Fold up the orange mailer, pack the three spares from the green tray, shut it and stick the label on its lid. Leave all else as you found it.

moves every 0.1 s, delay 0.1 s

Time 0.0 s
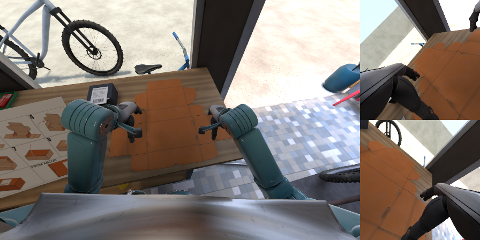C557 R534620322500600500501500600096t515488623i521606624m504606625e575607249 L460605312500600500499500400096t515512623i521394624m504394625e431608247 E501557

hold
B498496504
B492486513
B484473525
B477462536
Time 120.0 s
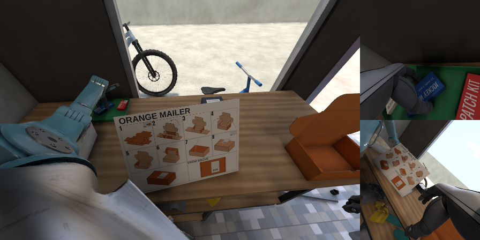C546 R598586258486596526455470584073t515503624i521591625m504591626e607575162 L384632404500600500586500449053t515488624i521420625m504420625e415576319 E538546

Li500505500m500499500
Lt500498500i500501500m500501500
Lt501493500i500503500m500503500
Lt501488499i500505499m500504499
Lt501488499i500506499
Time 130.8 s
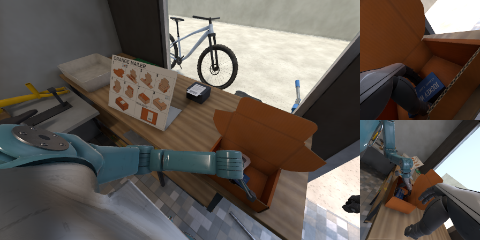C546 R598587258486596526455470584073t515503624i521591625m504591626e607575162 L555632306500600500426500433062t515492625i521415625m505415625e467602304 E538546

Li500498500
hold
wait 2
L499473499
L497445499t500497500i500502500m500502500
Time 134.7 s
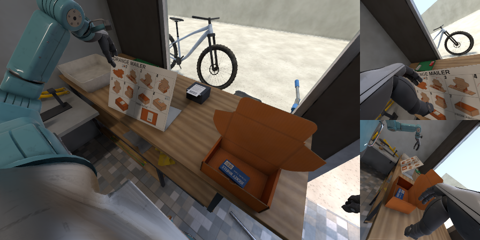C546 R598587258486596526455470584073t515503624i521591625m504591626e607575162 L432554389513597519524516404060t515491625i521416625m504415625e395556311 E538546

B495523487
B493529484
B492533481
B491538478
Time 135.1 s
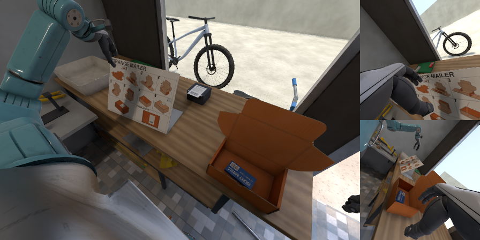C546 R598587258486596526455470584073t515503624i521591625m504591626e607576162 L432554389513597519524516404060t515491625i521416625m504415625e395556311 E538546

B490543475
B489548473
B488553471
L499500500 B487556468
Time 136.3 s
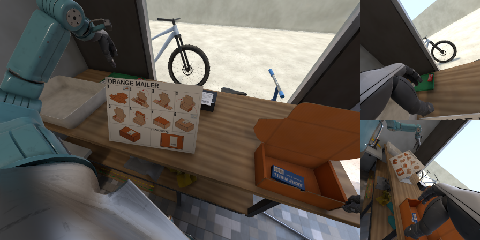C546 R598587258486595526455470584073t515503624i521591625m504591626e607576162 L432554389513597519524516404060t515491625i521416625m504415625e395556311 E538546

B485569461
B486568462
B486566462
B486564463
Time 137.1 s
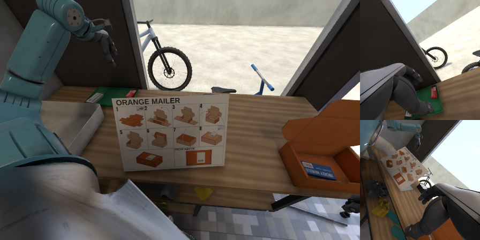C546 R599587258486596526455470584073t515503624i521591625m504591626e607576162 L432554389513597519524516404060t515491625i521416625m504415625e395556311 E538546

B489547473
B490542476
B491537479
B493531482
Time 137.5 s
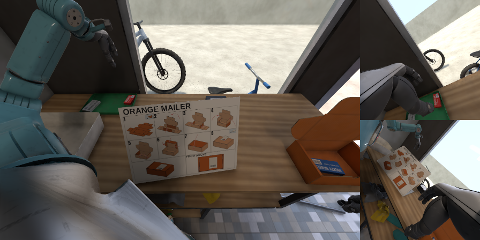C546 R599587258486596526455470584073t515503624i521591625m504591626e608576162 L432554389513597519524516404060t515491625i521416625m504415625e395556311 E538546

B494526485
B495521488
B496515492
B498509495
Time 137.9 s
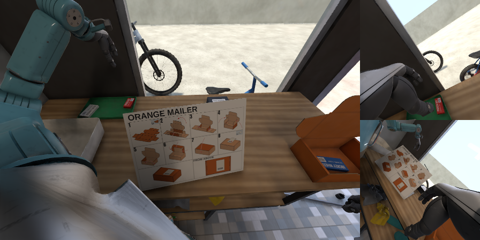C546 R599587258486596526455471584073t515503624i521591625m504591626e608575162 L432554389513597519524516404060t515491625i521416625m504415625e396556311 E538546

hold
hold
hold
hold
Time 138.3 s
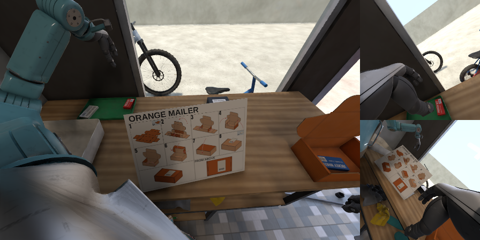C546 R598587258486596526455470584073t515503624i521591625m504591626e607575162 L432554389513597519524516404060t515491625i521416625m504415625e395556311 E538546

hold
hold
L497503500500498500500
L481517503500490499500
L464533507499481497500
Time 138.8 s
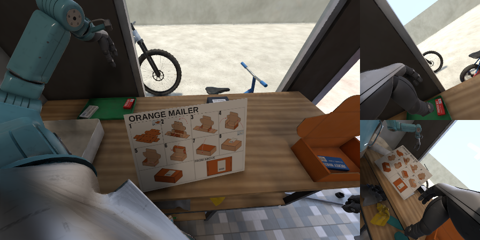C546 R598587258486596526455470584073t515503624i521591625m504591626e607575162 L430555389512597520527516405060t515491625i521416625m504415625e395558310 E538546

L455542509498477496500
L453542509499476496500
L454541508499476497500
L454541508499475497500e500513490
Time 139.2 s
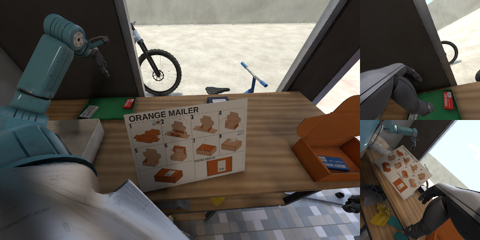C546 R598587258486596526455470584073t515503624i521591625m504591626e607575162 L412572393511597522557512419060t515491625i521416625m504415625e396569305 E538546

L454542508499475497500
L454543509499476497500
L454542509499476497500
L454541509499476497500
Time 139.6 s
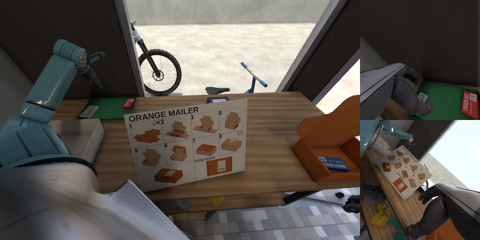C546 R599587258486596526455470584073t515503624i521591625m504591626e607576162 L392590396509597523582506443060t515491625i521416625m504415625e397573304 E538546

L454541509499475497500
L456542509499476497500
L462547507499480498500
L470548506500484499500
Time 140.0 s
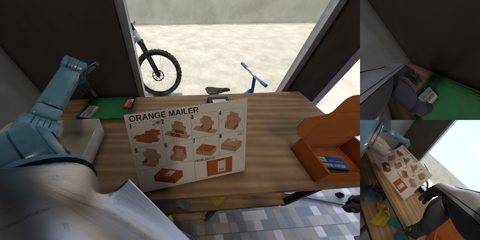C546 R598587258486596526455470584073t515503624i521591625m504591626e607576162 L373608399505597523597501475060t515491625i521416625m504415625e402572310 E538546

L483533504500491500500
L494514502501497500500
L500503500
L500501500
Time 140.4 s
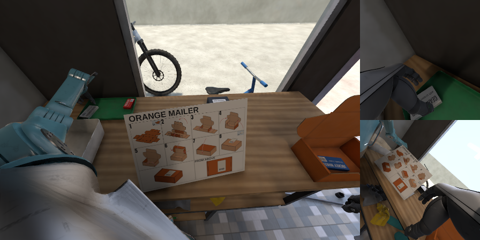C546 R598587258486596526455470584073t515503624i521591625m504591626e607576162 L367620400504597524599500486060t515491625i521416625m504415625e405573313 E538546

hold
hold
hold
hold
hold
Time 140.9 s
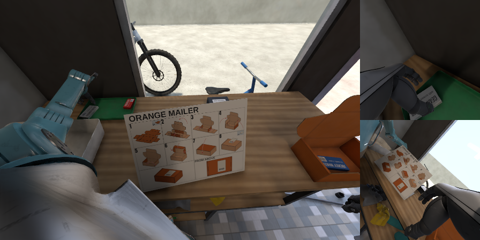C546 R599587258486596526455470584073t515503624i521591625m504591626e607575162 L367620400504597524599500485060t515491625i521416625m504415625e405573313 E538546

L501499500
hold
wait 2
L500516502498499500500
L501529503496499501500
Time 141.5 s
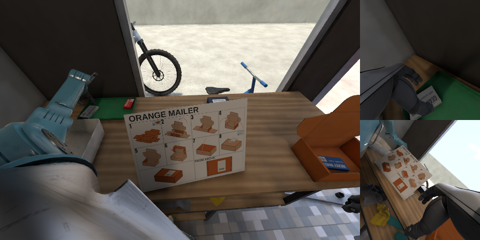C546 R599587258486596526455470584073t515503624i521591625m504591626e607576162 L367620401503597524599500486060t515491625i521416625m504415625e406573314 E538546

L501527502
L500515501
L500506500500500500500
L501502500
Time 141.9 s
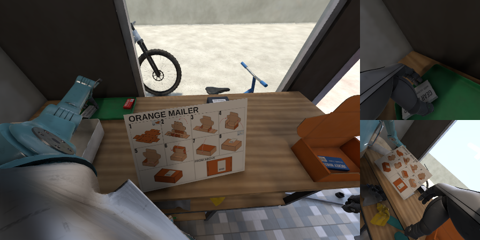C546 R598587258486596526455470584073t515503624i521591625m504591626e607575162 L367630401503598521599500486060t515491625i521416625m504415625e411573317 E538546

L502501499
L503501499
L504501499m499500500
L504501500
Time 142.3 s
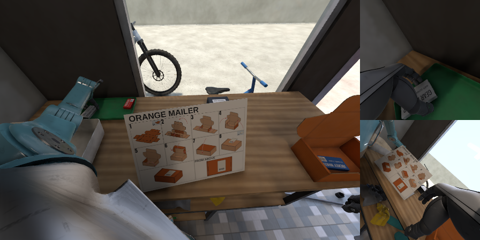C546 R599587258486596526455470584073t515503624i521591625m504591626e607576162 L368630401503598521599500486060t515491625i521416625m504415625e410574317 E538546

hold
hold
L498501500
L497503500
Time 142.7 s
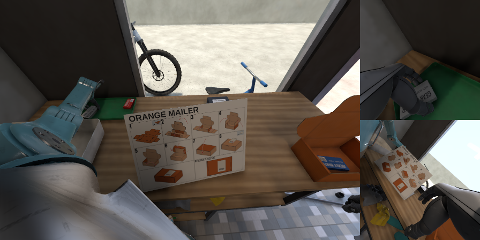C546 R598587258486596526455470584073t515503624i521591625m504591626e607576162 L369630401503598521599500486060t515491625i521416625m504415625e411574317 E538546

L497504500
L499505501
L500504500m501500500
hold
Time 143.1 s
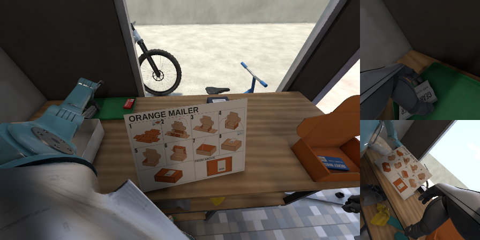C546 R598587258486596526455470584073t515503624i521591625m504591626e607576163 L368632401502598521599501486060t515491625i521416625m504416625e411574317 E538546

hold
L500503500t500498500i500503500m500502501
Lt500496500i500505500m500504501
Lt500496500i500505500m500505500
Lt500496500i500505500m500505500
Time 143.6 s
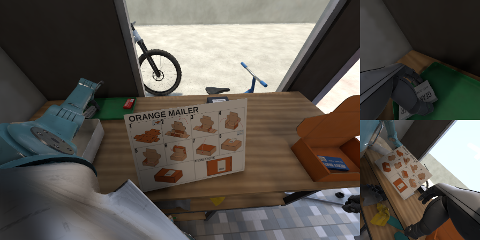C546 R598587258486596526455470584073t515503624i521591625m504591626e607576163 L368632401502598521599501486055t515488625i521419625m505418625e411574317 E538546

Lt500501500i500505500m499500500
Lt500498500i500501500m499500500
Lt500493500i500502500m500501500
Lt501488499i500504499m500503499
Li499506499
Lt500489498i499507499m500504499
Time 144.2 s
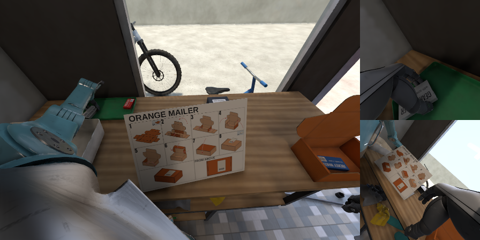C546 R598587258486596526455470584073t515503624i521591625m504591626e607576162 L368632401502598521599501486050t515487625i521422625m504421625e411574317 E538546

Lt500489499m500504500
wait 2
L504476501500502500500
L511451502500504500500e479491488
L525442504501508501500
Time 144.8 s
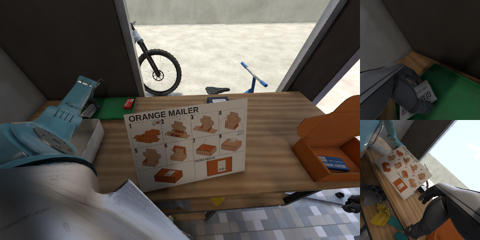C546 R599587258486596526455470584073t515503624i521591625m504591626e607575162 L370622401503598521599501484050t515487624i521422625m504421625e407573315 E538546

L538448506501513501500
L545452509502516502500
L547454509502516502500
L548455508502516502500
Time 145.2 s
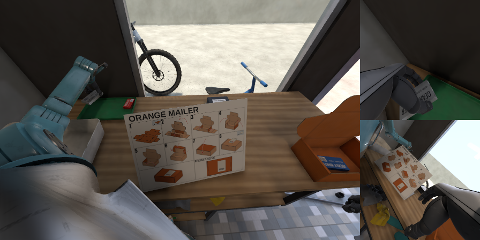C546 R598587258486596526455470584073t515503624i521591625m504591626e607575162 L388602405504597523593505464050t515487624i521422625m504421625e403570313 E538546

L548454509502517502500e499485508
L547454509502517502500e500481511
L547455509502516502500
L547455509502516502500
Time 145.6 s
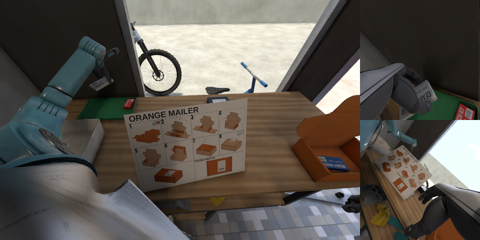C546 R599587258486596526455471584073t515503624i521591625m504591626e607576162 L408583409506597525582510443050t515487624i521422625m504421625e404564317 E538546

L547455509502517502500
L546455508502517502500
L546455508502516502500
L547455509502516502500
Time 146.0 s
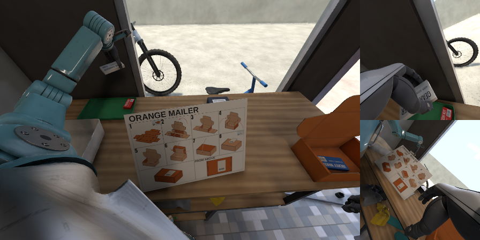C546 R599587258486596526455471584073t515503624i521591625m504591626e607576162 L427564413508596525566514426050t515487624i521422625m504421625e410556325 E538546

L544457509502515502500
L528472506501510501500
L510489502
hold
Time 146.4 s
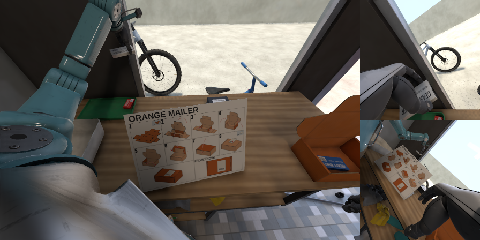C546 R598587258486596526455470584073t515503624i521591625m504591626e607575162 L439552415509596525554516417050t515487624i521422625m504421625e419553331 E538546

L499500500501500499500
hold
hold
B500498501
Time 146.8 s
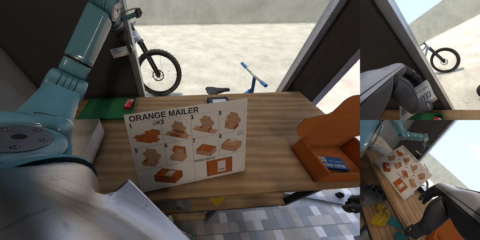C546 R599587258486596526455470584073t515503624i521591625m504591626e607576162 L439552415510596526554517417050t515487624i521422625m504421625e418553331 E538546

B501494503
B503489507
B505483510
B506476514
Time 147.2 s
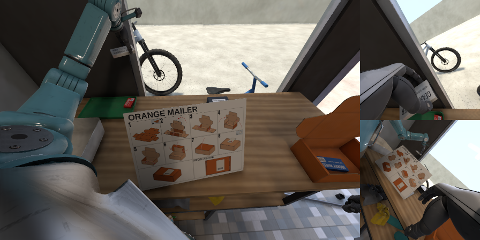C546 R599587258486596526455471584073t515503624i521591625m504591626e608576162 L439552415510596526554516417050t515487624i521422625m504421625e418553331 E538546

B508470517
B509466520
B510461523
B512456526
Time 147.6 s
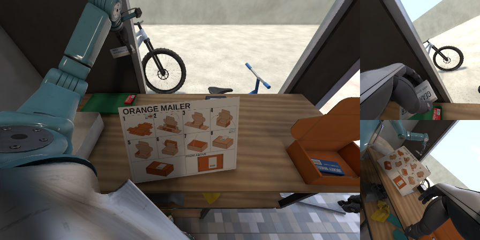C546 R599587258486596526455471584073t515503624i521591625m504591626e608576162 L439552415510596526554516417050t515487624i521422625m504421625e418553331 E538546

B513451528
B514447531
B516444533
B517441535
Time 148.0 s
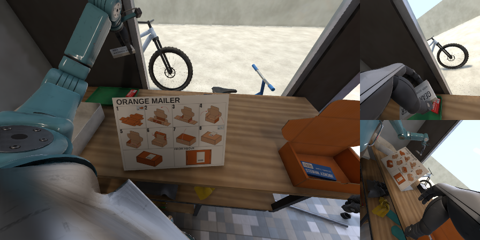C546 R599587258486596526455471584073t515503624i521591625m504591626e608576163 L439552415511596526554517417050t515487624i521422625m504421625e418553331 E538546

B518438536
B518436538
B519434539
B519433540
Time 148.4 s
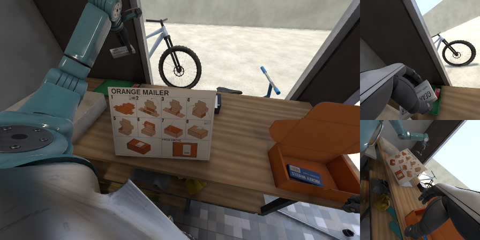C546 R599587258486596526455471584073t515503624i521591625m504591626e608576163 L439552415511596526554517417050t515487624i521422625m504421625e418553331 E538546

B519432540
B519431540
B520431540
B520433540
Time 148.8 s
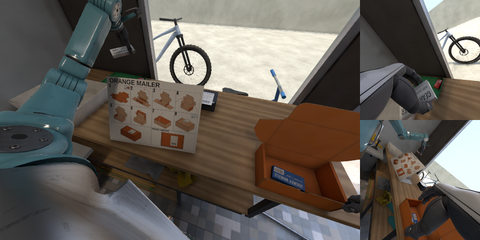C546 R599587258486596526455470584073t515503624i521591625m504591626e607576163 L439552415511596526554517417050t515487624i521422625m504421625e418553331 E538546

B519434540
B518436538
B517438537
Lt499489499i501506500m500505499 B516440535
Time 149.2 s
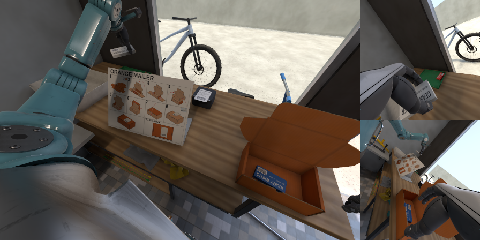C546 R598587258486596526455470584073t515503624i521591625m504591626e607576163 L439552415510596526554517417050t515487624i521422625m504421625e418553331 E538546

B516443533
B515447531
B513451529
B512456526
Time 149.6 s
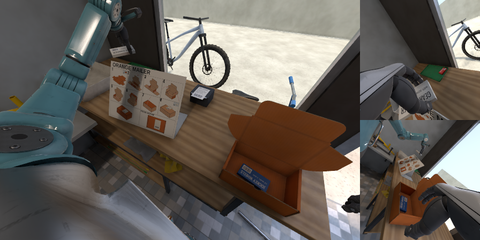C546 R598587258486596526455470584073t515503624i521591625m504591626e607576162 L439552415510596526554517417050t514487624i522422626m504421625e418553331 E538546

B511461523
B509465520
B507470518
B506476514
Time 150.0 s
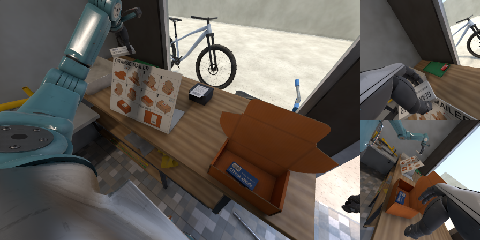C546 R598587258486596526455470584073t515503624i521591625m504591626e607576162 L439552415510596526554517417050t514487624i522422626m504421625e418553331 E538546

Lt501489499i499506499 B505482511
L499501501 B503488507
B502494504
hold
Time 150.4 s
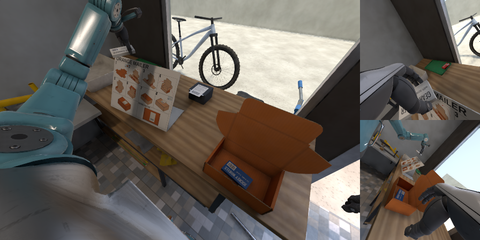C546 R598587258486596526455470584073t515503624i521591625m504591626e607576163 L439552415510596526554517417050t514487624i521422625m504421625e418553331 E538546

hold
hold
hold
hold
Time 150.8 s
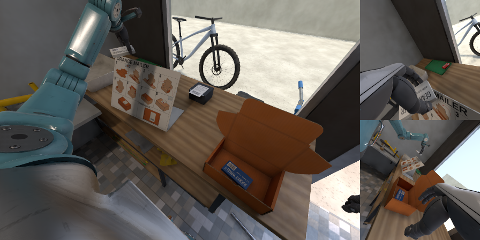C546 R598587258486596526455470584073t515503624i521591625m504591626e607576162 L439552415510596526554517417050t514487624i521422625m504421625e418553331 E538546

L517510482499511500500
L533519465497523501500
L541523456496528501500t502489499
L542523455496529501500
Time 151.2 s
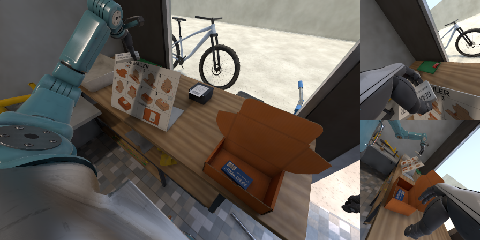C546 R599587258486596526455470584073t515503624i521591625m504591626e607576162 L451559404515597520531515406050t515487624i521422625m504421625e411557326 E538546

L542524456496529501500
L542523456496529501500
L542523456495529500500
L543524456495529500500
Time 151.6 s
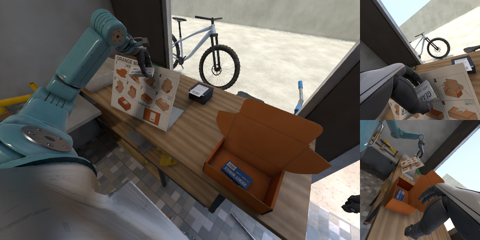C546 R599587258486596526455470584073t515503624i521591625m504591626e607576162 L469569385519598507490509401050t516487624i521422625m504421625e408564320 E538546

L543524456496529500500
L544524455496528501500
L545523455496526501500
L546522455497524500500
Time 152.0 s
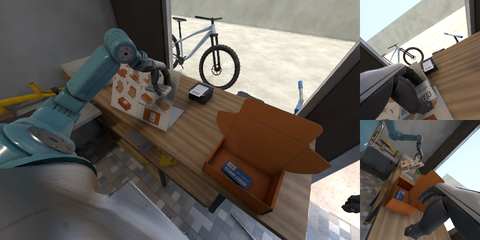C546 R599587258486596526455470584073t515503624i521591625m504591626e607576162 L487579366518598495452504412050t516487624i521422625m504421625e411570320 E538546

L547522455497520500500
L547521455497516500500
L548519456498512500500
L549518456499509500500
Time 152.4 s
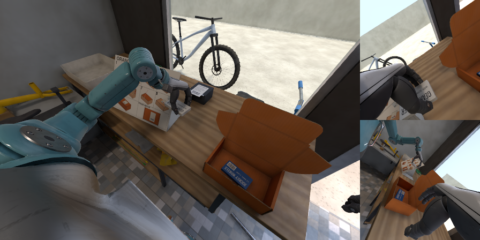C546 R599587258486596526455471584073t515503624i521591625m504591626e607575162 L507588347515598487432501427050t516487624i521422625m504421625e422578322 E538546

L549518456499506500500
L549517457499503499500t499489499
L550517457499502499500
L550517457
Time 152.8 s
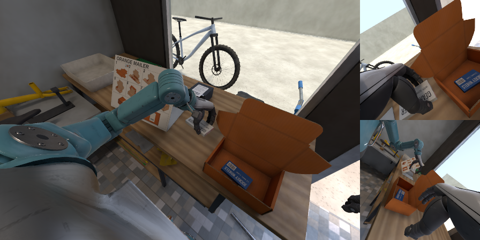C546 R599587258486596526455471584073t515503624i521591625m504591626e607575162 L529595329514598485428500431050t515487624i521422625m504421625e442587322 E538546

L550517457500501500500
L549516457500502500500
L549517456
L547521459
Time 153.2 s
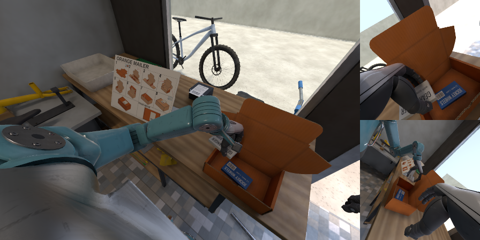C546 R599587258486596526455471584073t515503624i521591625m504591626e607575162 L550602311514598485426500433050t515487624i521422625m504421625e464594316 E538546

L535536469500501499500
L521550481
L508552492
L501543499
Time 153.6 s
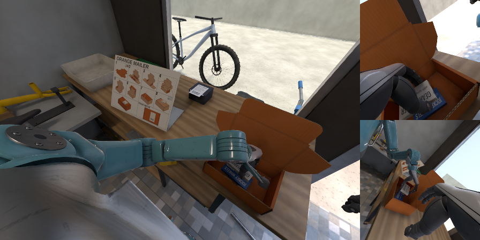C546 R599587258486596526455471584073t515503624i521591625m504591626e607576162 L561620301514598485425500433050t515487624i521422625m504421625e469600307 E538546

L499529502500500500500
L499516501t501492499i500505499m500503499
Lt500497500i500502500m500501500
L499502500t500501500i500499500m500499500
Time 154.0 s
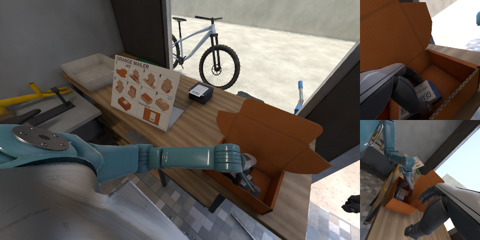C546 R599587258486596526455470584073t515503624i521591625m504591626e607576162 L561628301514598485425500433051t515487624i521422625m504421625e466602305 E538546

Lt500501500i500498500
Lt500502500i500498500m500498500
Lt500502500i500498500m500497500
Lt500505500i500494500m500494500
Li500493500m500494500
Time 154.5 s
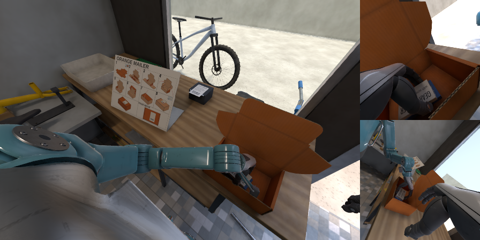C546 R598587258486596526455470584073t515503624i521591625m504591626e607576162 L560628301514598485425500433056t515490624i521419625m504418625e466602305 E538546

Li500495500
hold
hold
hold
L500473499
